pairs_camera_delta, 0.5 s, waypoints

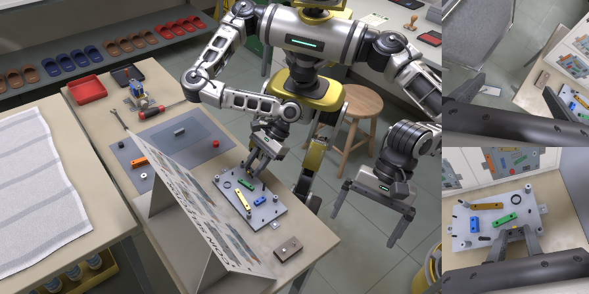R 95 65 985, -48 80 36, -58 -59 56, 31. L 301 170 697, -27 89 37, -83 -41 39, 110. Base. Camera 803, 0 -69 -73

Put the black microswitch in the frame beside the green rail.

R: position x=+0 y=+6 z=+8 grip=-29 | base forward=+0 left=+0 turn_left=+0.0
